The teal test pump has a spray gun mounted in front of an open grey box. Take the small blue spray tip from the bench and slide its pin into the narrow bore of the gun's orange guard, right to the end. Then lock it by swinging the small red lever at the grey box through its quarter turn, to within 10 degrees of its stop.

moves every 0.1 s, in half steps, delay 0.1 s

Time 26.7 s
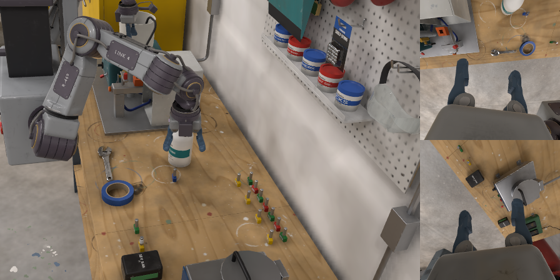C534 R500673494505600506600495504072e442613511 L449676657512599501495501400072e414612603

hold
R503502503
R511516513500498500500
R526540531503494501500
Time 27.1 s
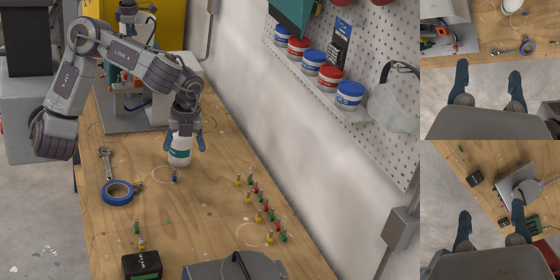C534 R501674494505600506600495504072e442613511 L449676657512599501495501400072e414612603

R542570555508488504500
R555606585512484504500e564532508
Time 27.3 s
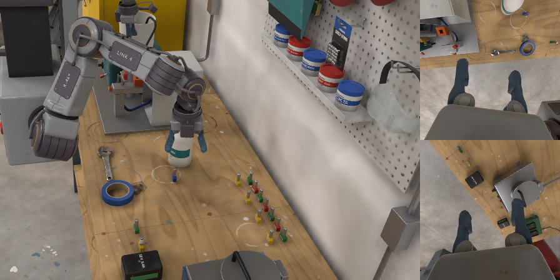C534 R503677497504600506600495506072e446615512 L449676657512599501495501400072e414612603

R559644615516480505500e580544511
R552678645523478505500e592562515
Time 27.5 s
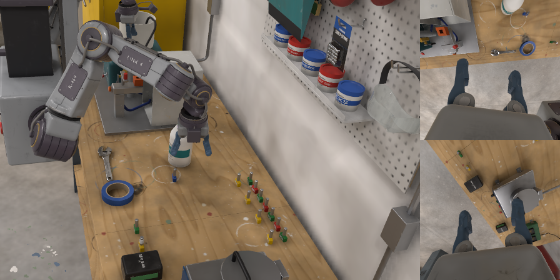C534 R508686504502600510599497511072e452618513 L449676657512599501495501400072e414612603

R534706672531478504500e599580519
R507726699541480503500e604600519
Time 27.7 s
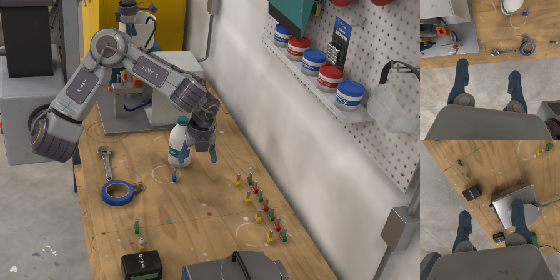C534 R512701516499599516599498517072e460624514 L449676657512599501495501400072e414612603

R474730718552486503500e599618519
R442722731558496503500e592634515
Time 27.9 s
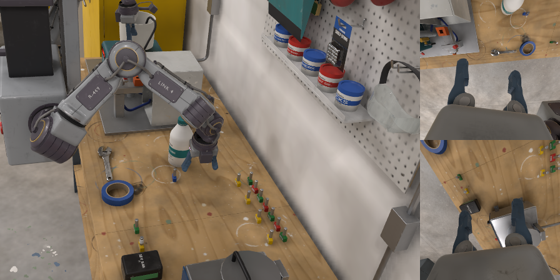C534 R513719532496596526597498522072e469633516 L449676657512599501495502400072e414612603

R416698734562510502500e581646508
R401664727564524501500e565652505
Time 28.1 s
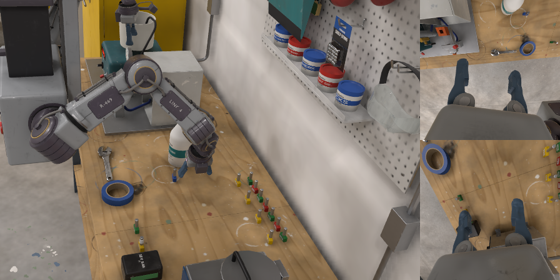C534 R508738551493591541597497523072e476645517 L449676657512599501495501400072e414612603

R400628708562538502500e550656498
R414594680556548502500e535654490
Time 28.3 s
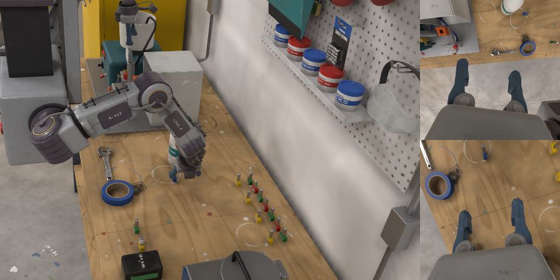C534 R500751569495582556598495517072e481657517 L449676657512599501495502400072e414612603

R434566646547558503500e521652486
R458548610537564502500e507640483
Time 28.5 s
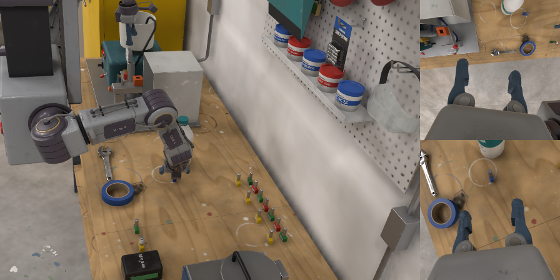C534 R493759584502573569600495503072e483670517 L449676657512599501495502400072e414612603

R479538575526566502500e497626478
R494532544516564503500e490612476
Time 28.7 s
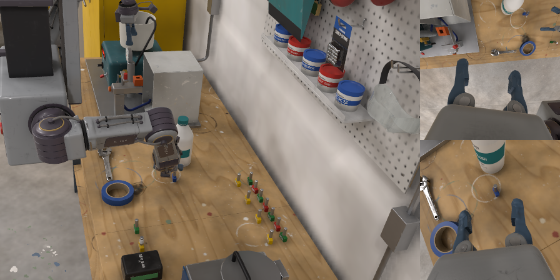C534 R490763593514566574599496485072e483680515 L449676657512599501495501400072e414612603

R504530518508556504500e486594479
R510526503503546503500e485574482
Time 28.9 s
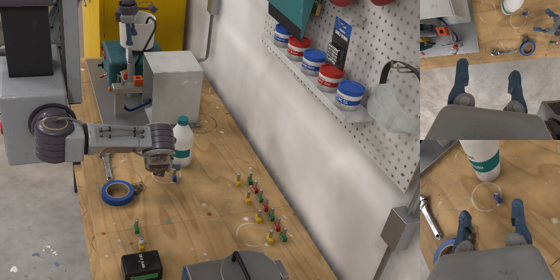C534 R489765597526563573595498468072e482688513 L449676657512599501495501400072e414612603

R511522494501534502500e487554487
R509514495499524503500e490534491
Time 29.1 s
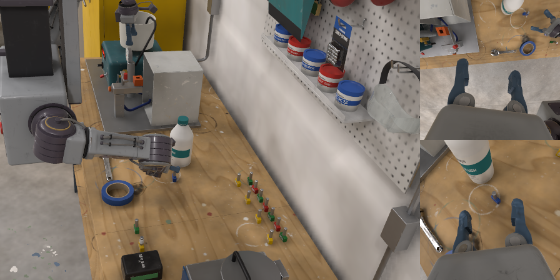C534 R490768597534563570590500456072e481693512 L449676657512599501495501400072e414612603

hold
hold
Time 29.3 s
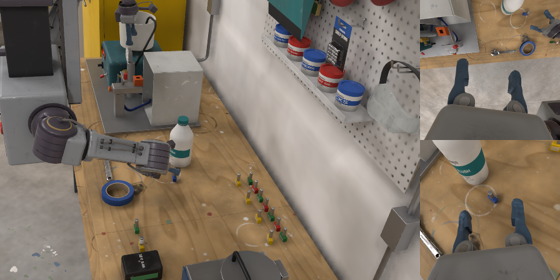C534 R491769596538563567587500451072e480695512 L449676657512599501495501400072e414612603

hold
hold
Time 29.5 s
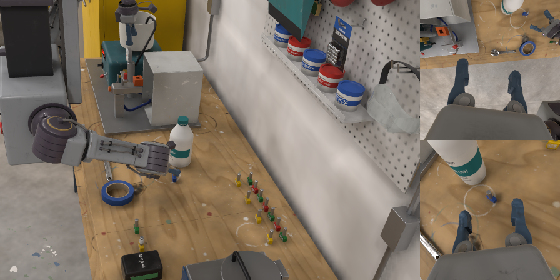C534 R491769596539564567586500449072e480695512 L449676657512599501495501400072e414612603

R502506506
R506512511500500500479
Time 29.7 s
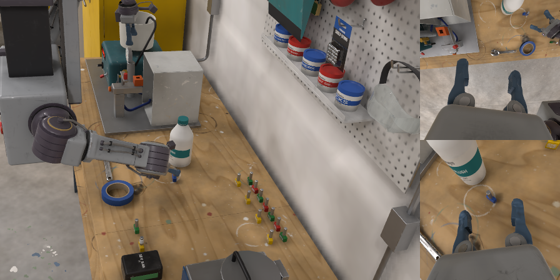C534 R491769596539564567586500449072e480696512 L449676657512599501495501400072e414612603

R512522521
R517532532501498497500
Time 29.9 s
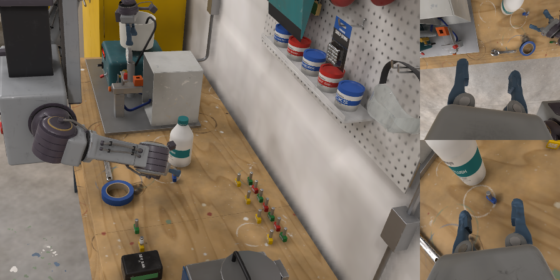C534 R492771598539564567586500449067e479697513 L449676657512599501495501400072e414612603

R522538539
R523540541499500498467
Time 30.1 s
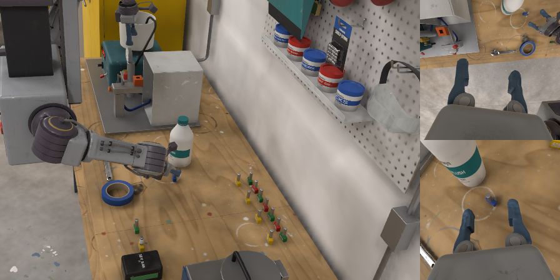C534 R493774601539563567587500450051e477699516 L449676657512599501495501400072e414612603

R522536539500500500500
R521534537
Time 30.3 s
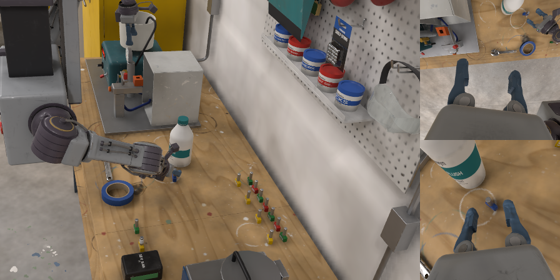C534 R495777604539563567587500450037e473702520 L449676657512599501495501400072e414612603

R516526528
R511518519
